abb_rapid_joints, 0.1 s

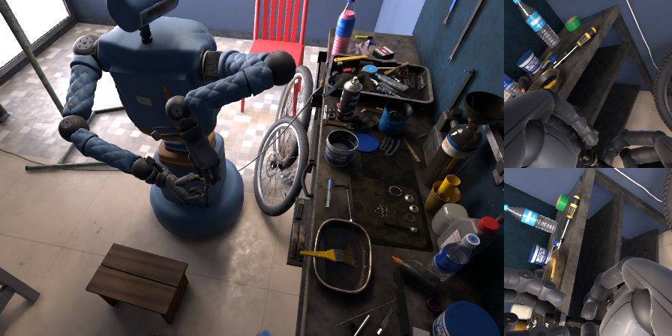R joints 83 -5 -91 71 -84 9 -93, 504 311 85, -42 90 4, 81 40 -44, 0, tips 17 36 108, 24 52 109, 6 45 63, -14 43 56. L joints 144 49 -125 126 79 -94 123, 506 304 131, 0 0 -100, -58 -81 0, 24, tips 16 -27 123, 25 -68 125, 6 -68 124, -13 -40 62. Torso joints 214. Camera 1057 563 876, -63 -13 -76, -20 98 0
T_ROB_R: MoveAbsJ [83.2,-5.3,-91.4,71.3,-84.1,8.6,-92.5], vmax, fine, tool0;
T_ROB_R: g_MoveTo 0.0;
T_ROB_R: Set_thumb [17.3,36.2,107.6];
T_ROB_R: Set_index [24.4,52.3,108.6];
T_ROB_R: Set_middle [5.6,45.0,63.4];
T_ROB_R: Set_ring [-13.6,43.0,56.4];
T_ROB_L: MoveAbsJ [144.3,49.4,-125.0,125.9,79.3,-94.3,123.2], vmax, fine, tool0;
T_ROB_L: g_MoveTo 24.3;
T_ROB_L: Set_thumb [16.5,-27.3,123.2];
T_ROB_L: Set_index [25.4,-67.9,124.6];
T_ROB_L: Set_middle [5.6,-68.2,124.4];
T_ROB_L: Set_ring [-13.2,-39.9,62.1];
Set_torso [214.0];

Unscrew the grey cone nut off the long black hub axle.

T_ROB_R: MoveAbsJ [83.6,-5.2,-91.7,71.4,-84.3,8.4,-92.0], vmax, fine, tool0;
T_ROB_R: Set_thumb [22.5,50.8,101.9];
T_ROB_R: Set_index [23.4,33.3,89.6];
T_ROB_R: Set_ring [-13.5,43.1,56.4];
T_ROB_L: MoveAbsJ [144.1,60.8,-122.3,131.6,70.5,-84.5,96.5], vmax, fine, tool0;
T_ROB_L: g_MoveTo 24.7;
T_ROB_L: Set_thumb [16.6,-27.4,123.0];
T_ROB_L: Set_index [25.4,-67.0,124.7];
T_ROB_L: Set_middle [5.6,-67.8,124.3];
T_ROB_L: Set_ring [-13.3,-40.1,66.2];
